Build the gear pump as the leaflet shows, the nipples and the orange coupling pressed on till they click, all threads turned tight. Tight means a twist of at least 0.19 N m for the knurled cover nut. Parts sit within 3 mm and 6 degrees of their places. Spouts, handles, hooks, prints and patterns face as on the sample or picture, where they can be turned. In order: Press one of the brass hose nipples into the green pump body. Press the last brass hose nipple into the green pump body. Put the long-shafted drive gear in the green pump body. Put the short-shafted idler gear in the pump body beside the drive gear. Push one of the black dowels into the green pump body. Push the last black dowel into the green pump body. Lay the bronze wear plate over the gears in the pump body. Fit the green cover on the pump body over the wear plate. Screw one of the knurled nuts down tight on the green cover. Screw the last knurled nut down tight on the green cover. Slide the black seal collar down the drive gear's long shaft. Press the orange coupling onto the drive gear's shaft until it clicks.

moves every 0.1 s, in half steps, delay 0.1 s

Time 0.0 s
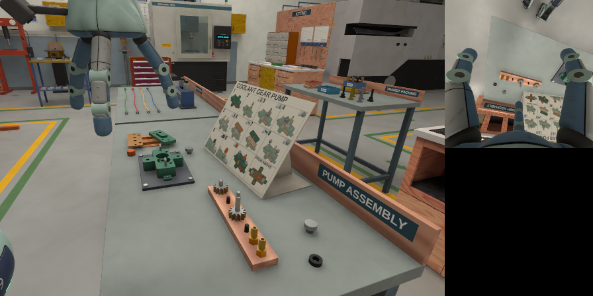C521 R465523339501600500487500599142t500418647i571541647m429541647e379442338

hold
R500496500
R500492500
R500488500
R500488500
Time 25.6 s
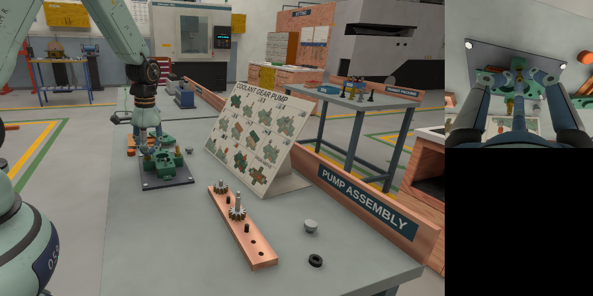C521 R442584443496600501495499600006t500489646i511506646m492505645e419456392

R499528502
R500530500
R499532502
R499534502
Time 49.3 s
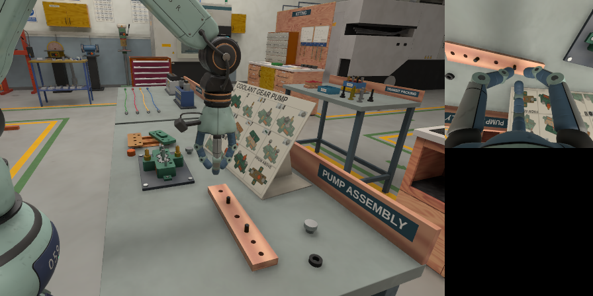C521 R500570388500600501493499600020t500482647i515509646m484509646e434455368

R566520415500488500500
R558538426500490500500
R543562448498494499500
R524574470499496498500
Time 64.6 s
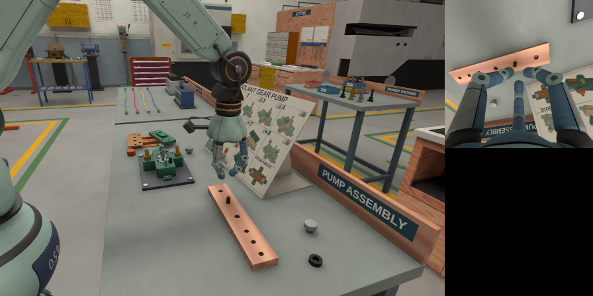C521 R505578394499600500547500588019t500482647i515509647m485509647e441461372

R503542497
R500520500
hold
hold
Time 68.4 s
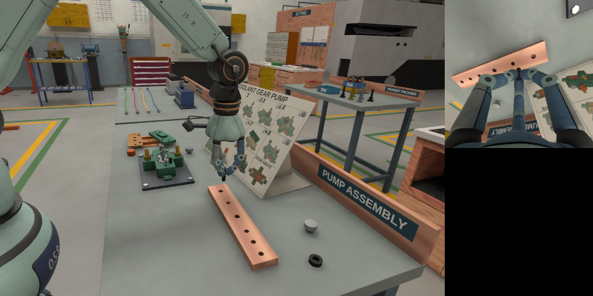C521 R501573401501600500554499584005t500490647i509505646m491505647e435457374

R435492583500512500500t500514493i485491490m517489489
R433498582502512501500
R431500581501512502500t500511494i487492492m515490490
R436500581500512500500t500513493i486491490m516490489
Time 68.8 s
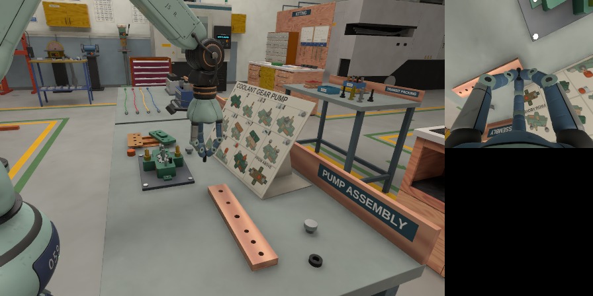C521 R486571418500600500561500579004t500490647i509505646m491505647e429455379

R434500585500514500500i485491490m517489489
R433500582502514501500
R432500584502512501500
R435500583501512502500
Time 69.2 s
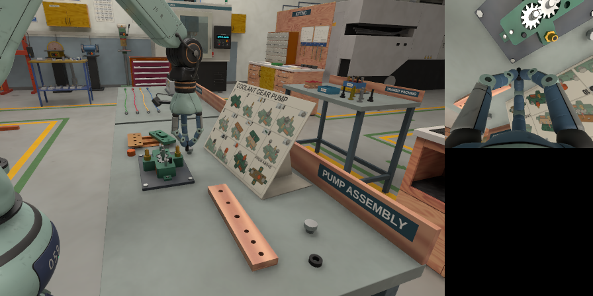C521 R474571434501600500568500573004t500490647i509505646m491505647e426455384

R432500584501512502500t500511494i487493492m515490491
R436504581500512500500t500513493i486492491m516489489
R447522565500510500500t500511494i488492492m515490490
R457538552502508501500t500512493i487492491
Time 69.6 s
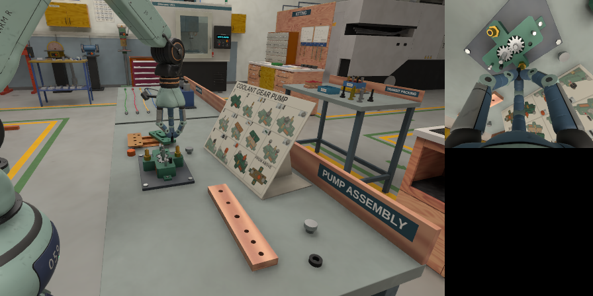C521 R460571452500600500574500567004t500490647i509505646m491505647e422457393

R476540530t500513492i485491490m517489488
R492532512
R499516502t500513493
R501506498m517489489
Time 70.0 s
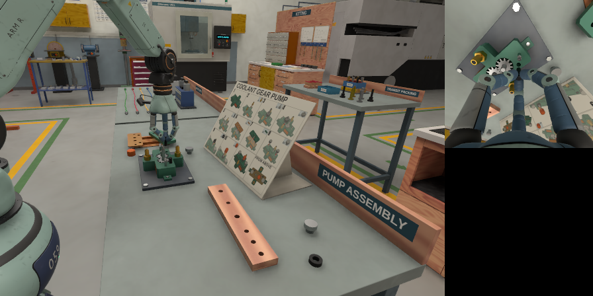C521 R454579460500600500577500564004t500490646i509505646m491505647e422461400

hold
R500500500
hold
hold
hold
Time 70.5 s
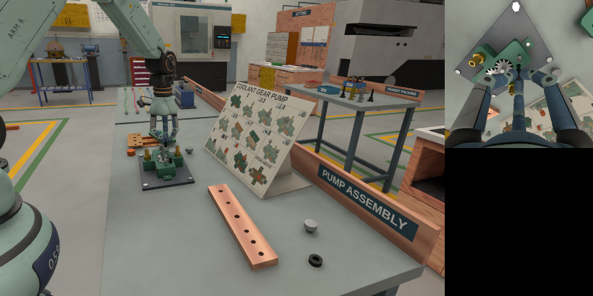C521 R454580460500600500577500564004t500490646i509505646m491505647e423462400

R500502500
R500506500
R500510500
R501510498502500501500
R501510498
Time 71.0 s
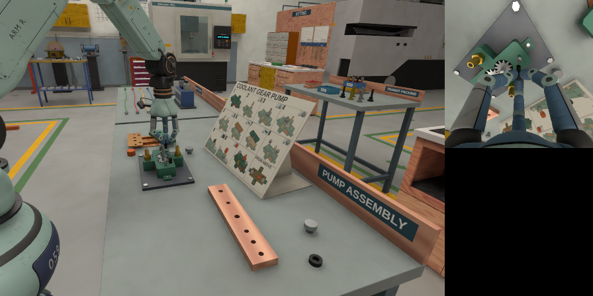C521 R454581460500600501577500564004t500490646i509505646m491505647e423462400

R502510501
R501510502
R499510502
R500510500
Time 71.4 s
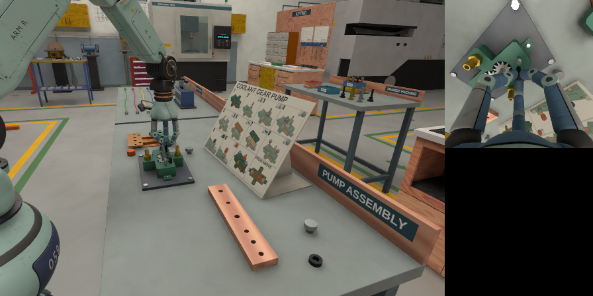C521 R454584460500600501577499564004t500490646i509505646m491505647e424463401

R500510500
R500512500
R500514500
R500514500
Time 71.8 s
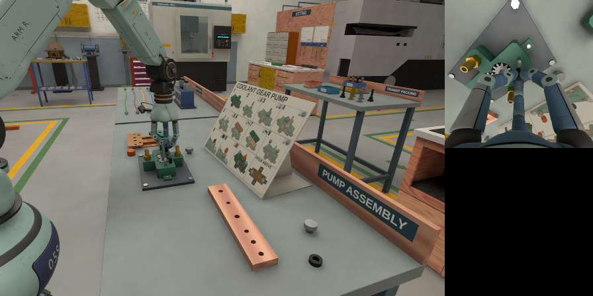C521 R454585460500600501577499564004t500490646i509505646m491505647e424464402

R500498500
hold
hold
hold
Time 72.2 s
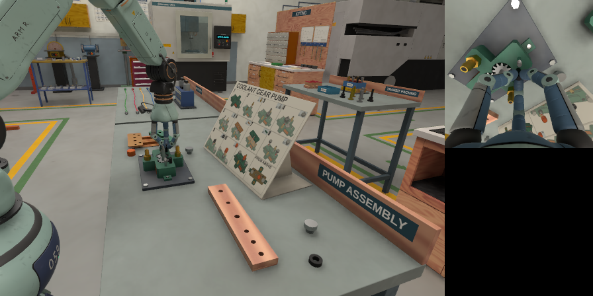C521 R454585460500600501577499564006t500489647i509505646m491505647e424464402

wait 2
Rt500507497i493496496m509494495
Rt500501500i499500500m501500500
Rt500498500i502501500m498501500
Rt500496500i503502500m497502500
Rt500497499
hold
Rm498501500
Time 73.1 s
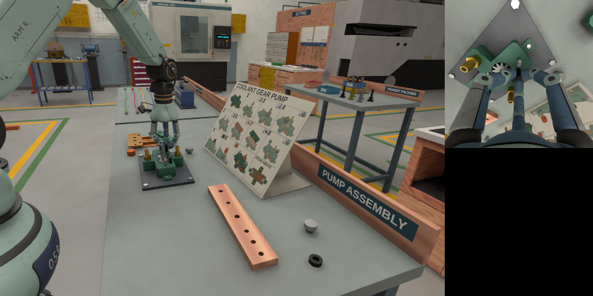C521 R454585460500600501577499564013t500486646i512507646m488507647e424464402

hold
Rm499500499
hold
R500494500
R498484499498500499500
R498480499
R498480499
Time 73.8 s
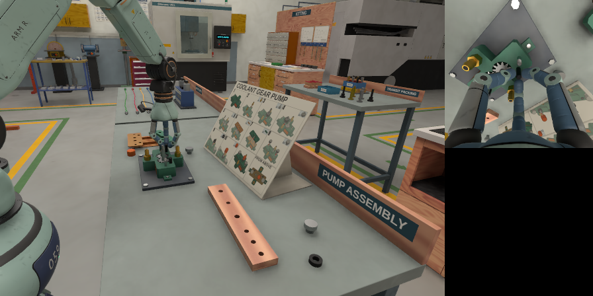C521 R454583460500600501577500564013t500486646i512507646m487507646e423463401

R500486500
hold
Ri501500500
hold
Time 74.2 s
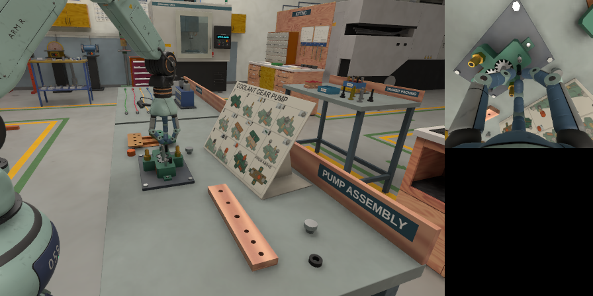C521 R454580460500600500577500564013t500486646i513507646m487507646e423462400

hold
Rt500504500i496498500m504498500
hold
Rm504498500
Rt500504500i496498500m504498500
Rt500504500i496498500m504498500
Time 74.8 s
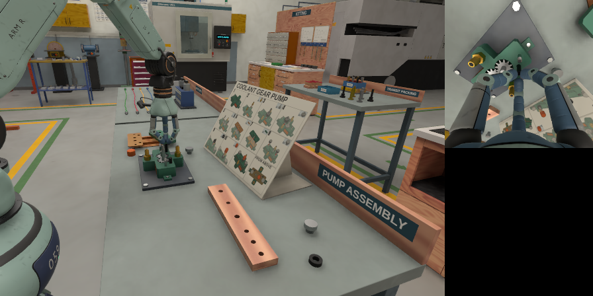C521 R454580460500600500577500564006t500489646i509505646m491505646e423462400

Rt500504500i496498500m504498500
Rt500504500i496498500m504497500
Rt500502499i497498498m503498498
Rt500504498i494497497m506497497
Rt500505498i494496497m506496497
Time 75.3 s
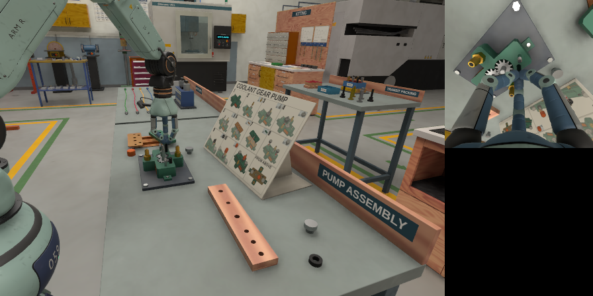C521 R454580460500600500577500564000t500492647i507504647m493504647e423462400

R500502500
R500506500m506497497
R500510500
R500512500
R500512500m506496497
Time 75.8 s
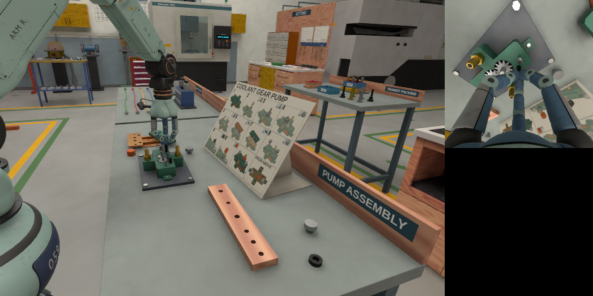C521 R454582460500600500577500564000t500493647i507504647m494504647e423462401

R498516499t500506497i492496496m508496496
R498520499t500507497i491495495m508495496
R498522499
R498524499
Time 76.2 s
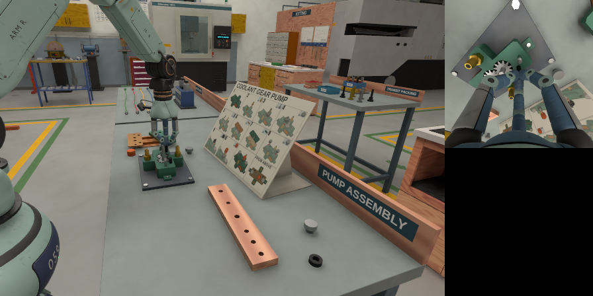C521 R454583460501600501577499564000t500493647i507503647m494503646e423463401

R496528499
R496532499
R496534499
R496534499
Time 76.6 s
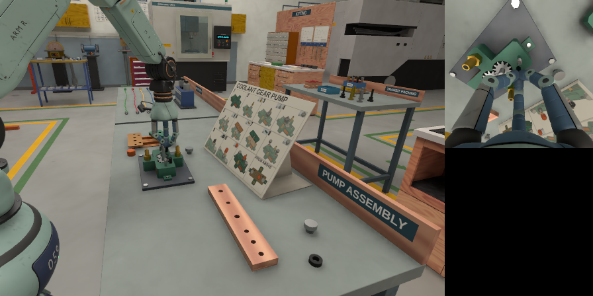C521 R454584460501600501577499564000t500493647i507503647m494503646e424463401

R496536499
R496534499
hold
R499502502
hold
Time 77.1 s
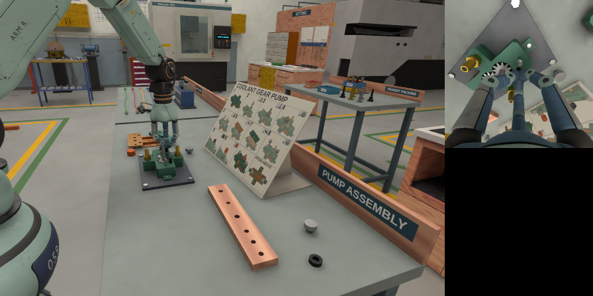C521 R454584459501600501577499564000t500493647i507503647m494504646e424464402

R499506502500500500500m509495495
hold
hold
hold
